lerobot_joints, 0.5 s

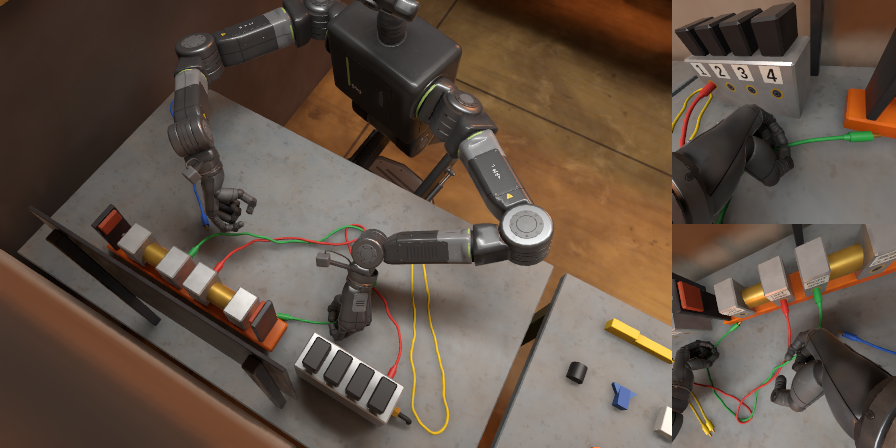R joints 96 20 -72 78 -83 78 -87, 537 61 974, -45 72 -54, 70 -9 -71, 15, tips 18 26 106, 17 68 108, 6 43 74, -10 40 66, -21 39 60. L joints 119 64 -125 117 -136 67 -50, 546 335 846, 35 -24 -91, -58 -82 0, 0, tips 18 -37 106, 19 -51 108, 7 -44 72, -10 -40 64, -21 -39 58. Torso joints 195. Base. Camera 748 528 1943, -32 -30 -90, -72 69 2
{"right_j1.pos": 96.2, "right_j2.pos": 19.5, "right_j3.pos": -71.8, "right_j4.pos": 78.1, "right_j5.pos": -82.7, "right_j6.pos": 78.0, "right_j7.pos": -87.2, "right_grip.pos": 15, "right_thumb_x.pos": 17.6, "right_thumb_y.pos": 26.2, "right_thumb_z.pos": 106.4, "right_index_x.pos": 17.4, "right_index_y.pos": 68.2, "right_index_z.pos": 107.7, "right_middle_x.pos": 6.5, "right_middle_y.pos": 43.4, "right_middle_z.pos": 73.8, "right_ring_x.pos": -10.0, "right_ring_y.pos": 40.0, "right_ring_z.pos": 65.9, "right_little_x.pos": -21.1, "right_little_y.pos": 38.7, "right_little_z.pos": 60.0, "left_j1.pos": 118.8, "left_j2.pos": 63.9, "left_j3.pos": -124.6, "left_j4.pos": 116.5, "left_j5.pos": -136.1, "left_j6.pos": 66.7, "left_j7.pos": -49.6, "left_grip.pos": 0, "left_thumb_x.pos": 18.0, "left_thumb_y.pos": -36.9, "left_thumb_z.pos": 106.4, "left_index_x.pos": 19.4, "left_index_y.pos": -51.3, "left_index_z.pos": 108.3, "left_middle_x.pos": 6.6, "left_middle_y.pos": -43.5, "left_middle_z.pos": 72.0, "left_ring_x.pos": -9.7, "left_ring_y.pos": -40.2, "left_ring_z.pos": 63.9, "left_little_x.pos": -21.2, "left_little_y.pos": -39.0, "left_little_z.pos": 57.6, "t1.pos": 195.1, "forward.pos": 0.0, "left.pos": 0.0, "turn_left.pos": 0.0}

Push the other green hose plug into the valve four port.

{"right_j1.pos": 96.2, "right_j2.pos": 19.5, "right_j3.pos": -71.8, "right_j4.pos": 78.1, "right_j5.pos": -82.7, "right_j6.pos": 78.0, "right_j7.pos": -87.2, "right_grip.pos": 15, "right_thumb_x.pos": 17.6, "right_thumb_y.pos": 26.1, "right_thumb_z.pos": 106.4, "right_index_x.pos": 17.4, "right_index_y.pos": 67.9, "right_index_z.pos": 107.7, "right_middle_x.pos": 6.5, "right_middle_y.pos": 43.7, "right_middle_z.pos": 73.6, "right_ring_x.pos": -10.0, "right_ring_y.pos": 40.0, "right_ring_z.pos": 65.8, "right_little_x.pos": -20.9, "right_little_y.pos": 38.6, "right_little_z.pos": 60.1, "left_j1.pos": 119.8, "left_j2.pos": 68.9, "left_j3.pos": -125.0, "left_j4.pos": 117.0, "left_j5.pos": -136.1, "left_j6.pos": 64.4, "left_j7.pos": -54.6, "left_grip.pos": 0, "left_thumb_x.pos": 20.5, "left_thumb_y.pos": -58.9, "left_thumb_z.pos": 91.1, "left_index_x.pos": 23.9, "left_index_y.pos": -31.8, "left_index_z.pos": 91.1, "left_middle_x.pos": 6.6, "left_middle_y.pos": -43.6, "left_middle_z.pos": 67.7, "left_ring_x.pos": -9.7, "left_ring_y.pos": -40.2, "left_ring_z.pos": 61.0, "left_little_x.pos": -20.6, "left_little_y.pos": -39.0, "left_little_z.pos": 54.3, "t1.pos": 195.0, "forward.pos": -0.2, "left.pos": 0.0, "turn_left.pos": 0.0}
